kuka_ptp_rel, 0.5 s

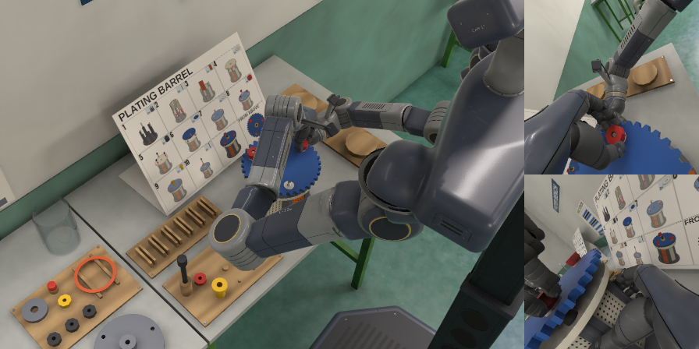R joints 33 23 -45 44 110 -74 -33, 456 -34 85, -39 91 -14, 92 39 0, 87, tips 15 -8 124, 21 93 125, 4 94 126, -13 94 122, -28 91 108. L joints 26 56 -85 94 63 -61 -12, 421 -53 179, 0 1 -100, -25 97 1, 21, tips 16 -28 124, 25 -64 125, 5 -65 125, -10 -40 59, -21 -40 54. Torso joints 718. Base. Camera -102 819 1331, 37 -50 -78, -79 -61 2

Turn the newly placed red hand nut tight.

R: GRIP(71.8)
L: PTP_REL {A1 -15.88, A2 7.81, A3 6.77, A4 -27.11, A5 31.18, A6 -22.15, A7 -63.77}
L: GRIP(6.7)
L: SET_thumb({thumb_x -0.5, thumb_y 3.0, thumb_z 1.5})
L: SET_index({index_x 0.2, index_y -1.8, index_z 0.5})
L: SET_middle({middle_x 0.9, middle_y -1.1, middle_z 1.0})
L: SET_ring({ring_x -0.8, ring_y -1.6, ring_z -2.6})
L: SET_little({little_x -0.3, little_y -1.1, little_z -2.3})
